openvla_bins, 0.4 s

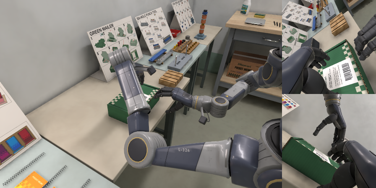R 97 45 845, -70 34 62, -59 -77 -24, 75, tips 15 1 125, 21 93 126, 4 89 126, -12 89 123, -28 92 108. L -19 -23 830, -2 76 64, -34 60 -72, 82, tips 17 3 124, 22 -97 125, 4 -90 126, -13 -90 122, -28 -95 107. Base. Camera 1402, 0 -81 -59

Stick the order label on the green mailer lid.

157 72 128 124 128 118 255 128 124 128 128 133 127 128 133 128 128 135 127 127 133 126 104 133 63 139 102 101 255 127 130 128 128 125 128 128 121 127 128 121 127 128 125 126 128 128 128
